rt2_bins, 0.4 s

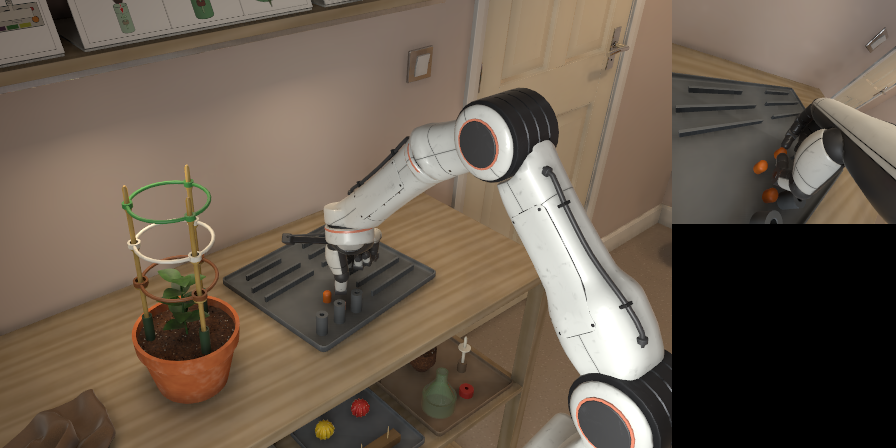R 724 -174 27, 5 -6 -100, 66 -75 8, 1, tips 25 48 154, 26 80 156, 9 61 101, -14 57 90, -30 55 81. Camera -91 653 887, 61 -60 -52, -70 -71 1

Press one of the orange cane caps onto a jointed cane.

0 128 153 182 129 128 132 255 128 129 128 129 126 128 128 128 124 128 129 123 127 129 125
